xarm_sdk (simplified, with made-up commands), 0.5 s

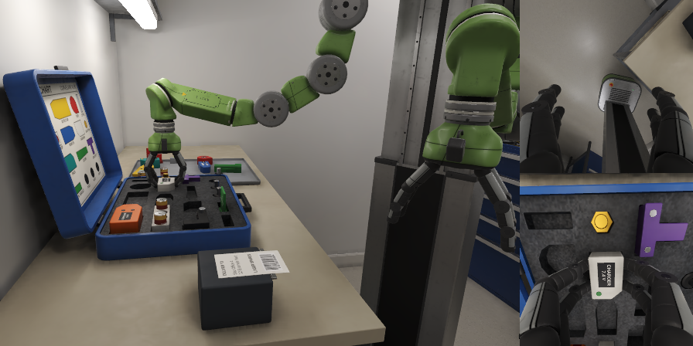R 417 -540 919, 0 0 -100, -87 50 0, 42, tips 19 -29 146, 18 29 146, -18 29 147, -18 -29 146. L 370 229 1026, 0 0 -100, 19 -98 0, 126, tips 18 74 147, 18 -74 147, -18 -74 147, -18 74 147. Base. Camera 907 395 1225, -66 -71 -26, -74 68 3
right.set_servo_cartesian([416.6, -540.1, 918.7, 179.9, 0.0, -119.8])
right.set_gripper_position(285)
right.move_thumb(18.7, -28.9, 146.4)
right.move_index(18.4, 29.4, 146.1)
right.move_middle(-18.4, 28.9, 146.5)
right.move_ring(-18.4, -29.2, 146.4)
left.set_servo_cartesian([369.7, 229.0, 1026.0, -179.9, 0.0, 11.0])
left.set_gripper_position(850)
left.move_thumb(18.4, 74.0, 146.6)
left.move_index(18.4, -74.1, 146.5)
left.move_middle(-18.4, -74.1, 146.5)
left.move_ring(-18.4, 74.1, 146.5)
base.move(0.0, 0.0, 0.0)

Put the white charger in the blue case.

right.set_servo_cartesian([416.5, -539.9, 911.6, 180.0, 0.0, -119.8])
right.set_gripper_position(186)
right.move_thumb(18.7, -16.7, 143.1)
right.move_index(18.4, 11.9, 141.0)
right.move_middle(-18.4, 10.9, 140.8)
right.move_ring(-18.4, -11.3, 141.0)
left.set_servo_cartesian([369.6, 229.3, 1025.9, -179.9, -0.1, 11.0])
base.move(0.1, 0.1, 0.0)
